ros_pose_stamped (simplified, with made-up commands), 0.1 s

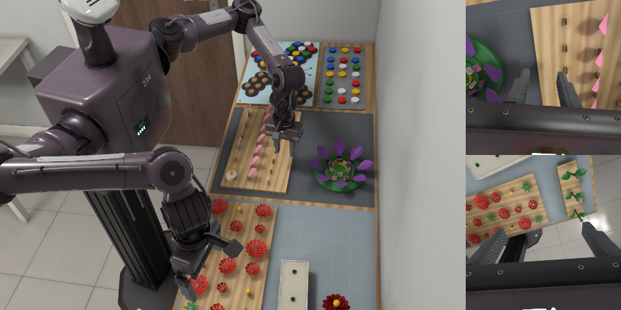R 441 -308 378, 0 0 -100, 0 -100 0, 110. L 397 285 113, 0 -3 -100, -100 0 0, 39. Base. Camera 756 -654 1191, -35 59 -73, 91 40 -11
right_pose: {position: {x: 0.4410, y: -0.3080, z: 0.3778}, orientation: {x: -1.000, y: 0.000, z: 0.001, w: 0.000}}
right_gripper: {position: 0.1100}
left_pose: {position: {x: 0.3972, y: 0.2847, z: 0.1127}, orientation: {x: 0.706, y: -0.708, z: 0.011, w: 0.009}}
left_gripper: {position: 0.0386}
base: {forward: 0.0000, left: 0.0000, turn_left: 0.000}

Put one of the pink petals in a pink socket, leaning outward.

right_pose: {position: {x: 0.4409, y: -0.3081, z: 0.3778}, orientation: {x: -1.000, y: 0.000, z: 0.001, w: 0.000}}
left_pose: {position: {x: 0.3745, y: 0.2647, z: 0.1121}, orientation: {x: 0.847, y: -0.531, z: 0.012, w: 0.011}}
